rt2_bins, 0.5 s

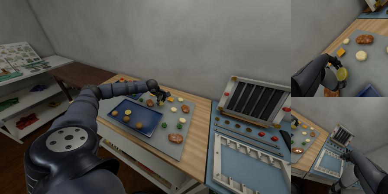R 335 -153 369, 0 0 -100, 100 0 0, 96, tips 15 -12 123, 21 106 124, 4 106 125, -13 107 122, -28 104 102. L 603 326 60, 0 0 -100, -100 -2 0, 41, tips 15 -17 125, 24 -72 125, 6 -73 125, -10 -40 62, -22 -39 56. Base. Camera 115 56 560, 58 50 -63, 65 -76 0

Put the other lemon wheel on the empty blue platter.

0 128 128 128 128 128 128 0 128 128 128 128 128 128 128 128 128 128 128 128 128 128 128 44 142 132 128 128 128 187 129 129 127 127 129 128 128 129 128 128 127 128 128 128 127 128 128 128
